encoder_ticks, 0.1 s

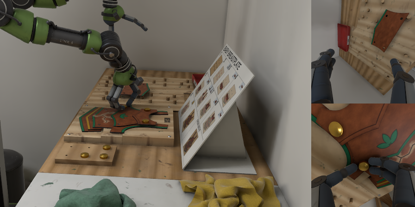R joints -19 -6 83 25 -43 139, 434 -66 9, -1 -1 -100, -69 -72 1, 23, tips 0 -21 129, 12 20 130, -12 20 131. L joints 7 -13 121 0 -111 0, 442 269 196, 58 8 -81, -80 -11 -59, 126, tips 0 75 145, 12 -74 147, -12 -74 147. Torso joints 832. Base. Camera 465 -1261 453, 6 94 -33, 100 -5 4
1833,1980,2987,2337,1555,3631,23,0,-21,129,12,20,130,-12,20,131,2132,1898,3420,2046,782,2053,126,0,75,145,12,-74,147,-12,-74,147,832,0,0,2048

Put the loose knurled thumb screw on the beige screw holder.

1820,1974,2989,2295,1590,3707,23,0,-20,129,12,19,130,-12,19,131,2132,1899,3420,2046,782,2053,126,0,75,145,12,-74,147,-12,-74,147,832,0,0,2048
